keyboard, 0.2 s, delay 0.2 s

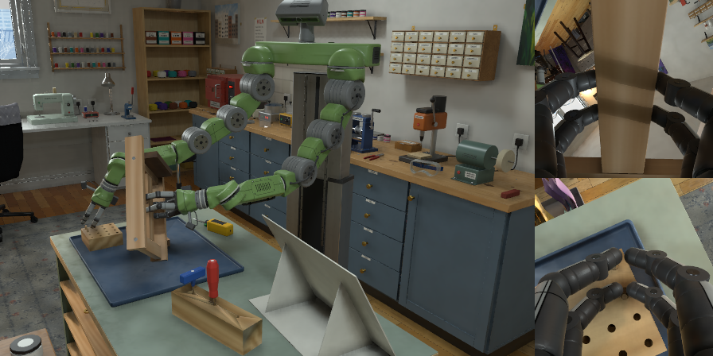R -655 673 1696, -50 86 -9, -18 0 98, 1, tips 19 -9 146, 18 9 145, -18 10 146, -18 -9 146. L -354 504 1403, -99 16 -2, -8 -56 -83, 42, tips 18 31 143, 18 -28 144, -18 -28 144, -18 31 145. Base. Camera 747, 0 28 96, 100 -2 0

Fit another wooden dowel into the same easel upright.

R> z13 thumb 0 0 -1 middle 0 3 0 ring 0 -1 0 L> x15
